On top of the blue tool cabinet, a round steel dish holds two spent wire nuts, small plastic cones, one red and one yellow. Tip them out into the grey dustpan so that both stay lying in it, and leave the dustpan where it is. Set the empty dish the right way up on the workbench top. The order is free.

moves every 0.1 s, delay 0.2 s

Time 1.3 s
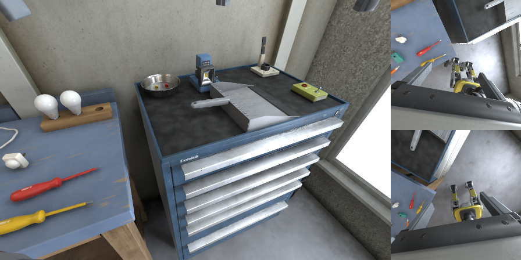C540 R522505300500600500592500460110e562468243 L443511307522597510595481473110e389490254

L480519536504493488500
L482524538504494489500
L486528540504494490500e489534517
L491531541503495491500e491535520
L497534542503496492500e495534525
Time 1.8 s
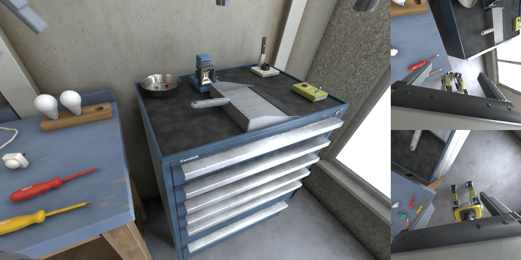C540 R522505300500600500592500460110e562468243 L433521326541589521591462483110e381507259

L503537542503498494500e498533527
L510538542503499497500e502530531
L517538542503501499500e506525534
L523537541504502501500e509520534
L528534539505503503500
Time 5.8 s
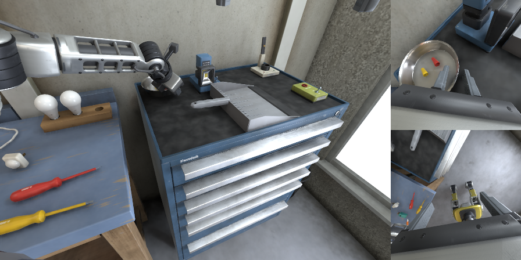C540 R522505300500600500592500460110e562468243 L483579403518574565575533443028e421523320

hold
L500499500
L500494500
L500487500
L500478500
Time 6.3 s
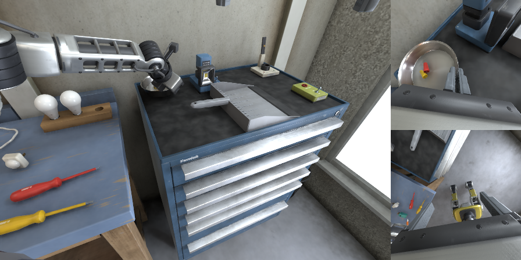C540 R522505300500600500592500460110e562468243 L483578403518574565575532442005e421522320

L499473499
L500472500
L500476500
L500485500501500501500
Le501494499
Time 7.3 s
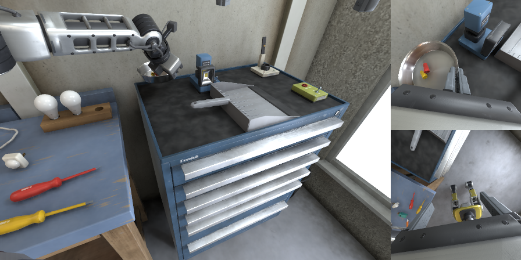C540 R522505300500600500592500460110e562468243 L482564403517574565575532443005e420517319

L525463475492495493500
L531464473492494492500
L536468472492494490500
L541474473493495489500
L545479475493496489500e522487502
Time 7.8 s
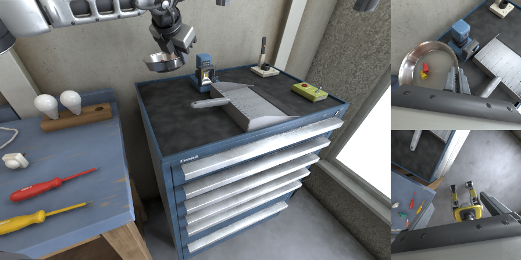C540 R522505300500600500592500460110e562468243 L495547392521580556584514448005e424510319

L548481478493496489500e526488503
L550481481493495488500e528491503
L552483485493496487500e531494504
L553485489494496487500e533497503
L554488492494497486500e534500503
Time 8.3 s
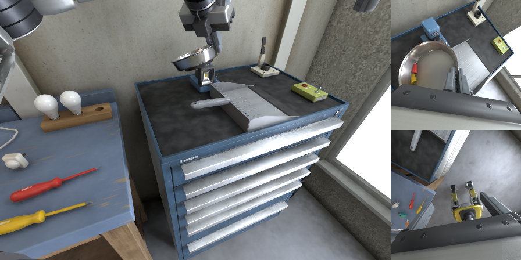C540 R522505300500600500592500460110e562468243 L520536379534581547589488456005e436504320

L556493493493497486500e537505503
L556499496493497486500e538507502
L556505499494497485500
L553511502494497484500
L548517504493498484500
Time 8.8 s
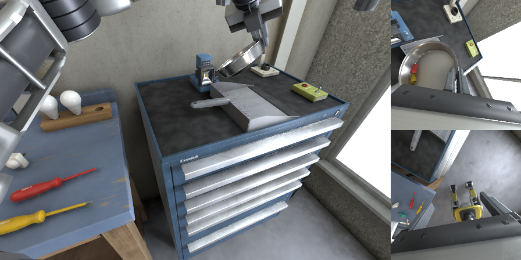C540 R522505300500600500592500460110e562468243 L549533376553576539584460465005e456505321

L534522506493498483500
L517526508493498483500
L497524509493499483500
L485519509493500483500
L480511509493500483500
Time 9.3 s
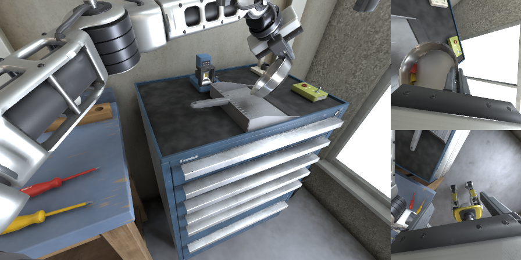C540 R522505300500600500592500460110e562468243 L568544378573561531569431475005e467517323

L480504508493500483500
L480498508493500483500
L479495509493500483500
L479494509493500483500
L479496509492500483500
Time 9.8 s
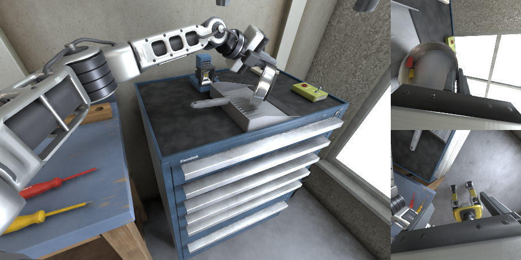C540 R522505300500600500592500460110e562468243 L558547383589539524543411487005e452533327

L479498509492500483500
L479500509493500483500
L482501507494500485500
L486501506495500488500
L493500503
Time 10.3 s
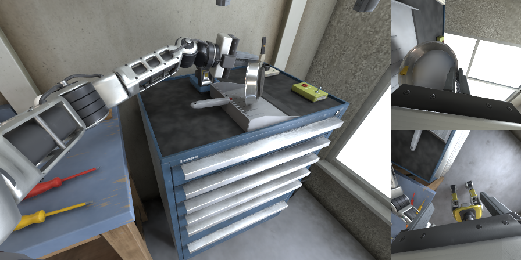C540 R522505300500600500592500460110e562468243 L547546388597514521514401500005e444548326

L498499500499500497500
hold
hold
L500499500
hold
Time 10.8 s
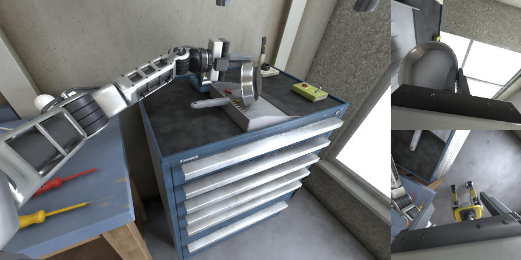C540 R522505300500600500592500460110e562468243 L544547389598506520506400503005e443554324

hold
hold
L500485498500499504500
L497470497500498509500
L487459494500496513500
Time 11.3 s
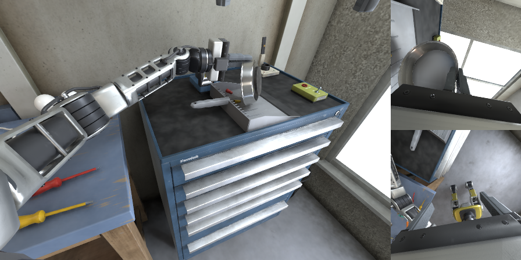C540 R522505300500600500592500460110e562468243 L544547389598507520506400504005e443553324

Re500500499 L477461491501495516500e473445500
L467469490501495518500
L461479489500495518500
L459488487500495518500
L458494487500495518500
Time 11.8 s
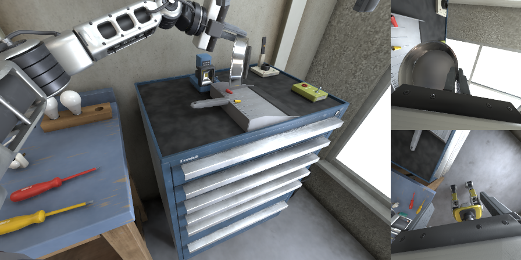C540 R522505300500600500592500460110e562468243 L533529385590534528535406503005e432530325

L458500487501495518500
L459503487501495519500
L459506488501495519500
L459508488500495519500
L459511488500496519500
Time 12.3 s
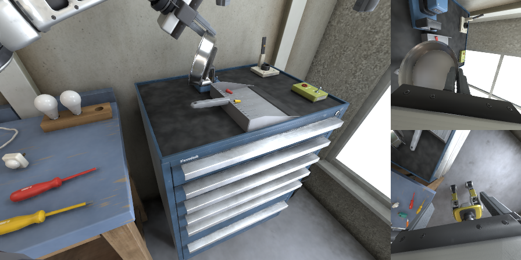C540 R522505300500600500592500460110e562468243 L511528378570561537564423507005e418518318

L460512488501496519500
L460515488501495519500
L460517489500495519500e487497490
L460519489500495519500e488497490
L460520489500496519500
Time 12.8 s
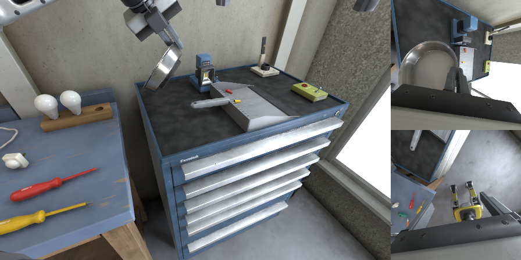C540 R522505300500600500592500460110e562468243 L489535373541580544585450513005e410515312

L460522490500496519500
L460523490500495519500
L461525491501495520500
L461527491501495520500
L461529491500495519500
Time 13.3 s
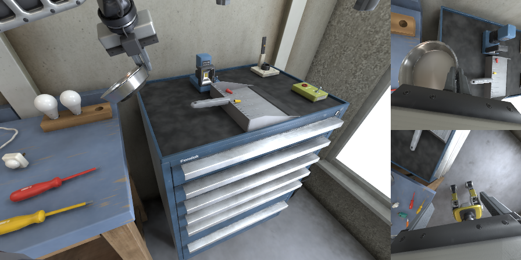C540 R522505300500600500592500460110e562468243 L467547368507588547596481521005e403515308

L461531491500495519500
L462534492500495519500
L463537492500495519500
L464540492500496516500e492510494
L466541492500497513500
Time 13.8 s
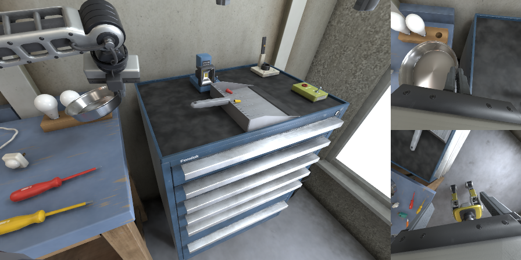C540 R522505300500600500592500460110e562468243 L446564364472584548595514529005e398521305

L473540493500498509500
L480538494500498505500
L488533496
L493527497
L497520499
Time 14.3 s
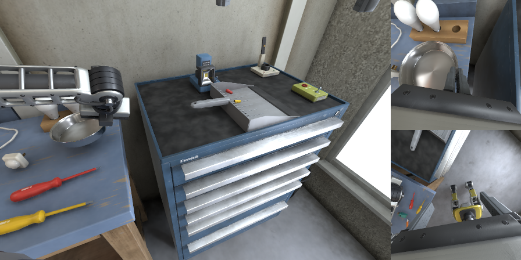C540 R522505300500600500592500460110e562468243 L431586360457577546589530534005e394528301

L499514499
L500507499
L500503499499500501500
hold
L499501500
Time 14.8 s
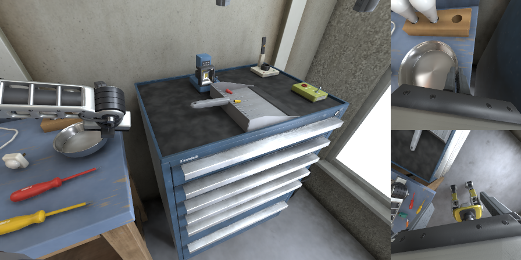C540 R522505300500600500592500460110e562468243 L430594360456576547589531534005e394530302

L499501500500500500528
hold
hold
hold
L501498500
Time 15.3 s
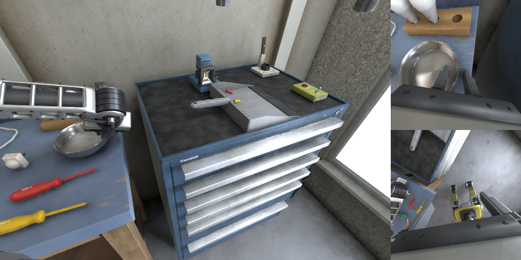C540 R522505300500600500592500460110e562468243 L430594360455576547589532534033e394530302

L502493499
L504484496500500499516
L507471492
L511460489500500500540
L512454489500500501540
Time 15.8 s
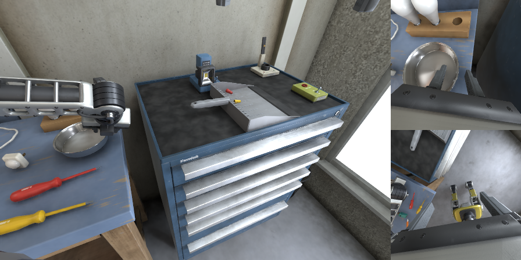C540 R522505300500600500592500460110e562468243 L431589359456577546589531534049e394530301

L511457489500500500531e503487501
L506474493
L502491498
L500500500
hold
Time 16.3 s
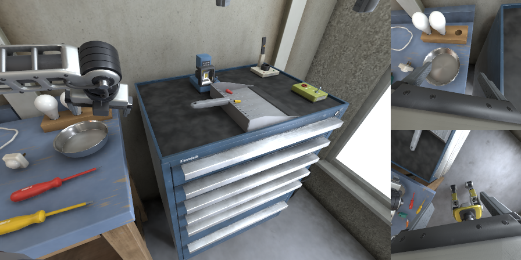C540 R522505300500600500592500460110e562468243 L436570354456577547589531533110e393525301

L500500500
hold
hold
hold
hold
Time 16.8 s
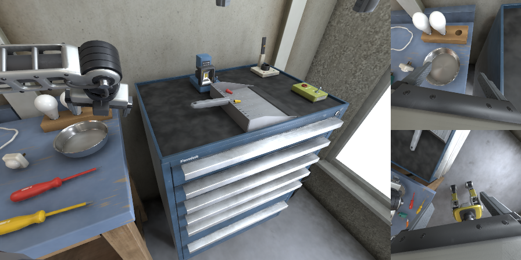C540 R522505300500600500592500460110e562468243 L436570354456577547589531533110e394525301

hold
hold
hold
hold
hold
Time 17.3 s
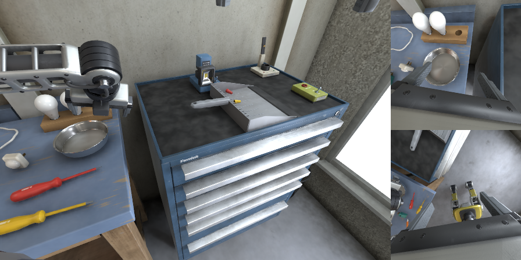C540 R522505300500600500592500460110e562468243 L436570354456577547589531534110e394525301

done
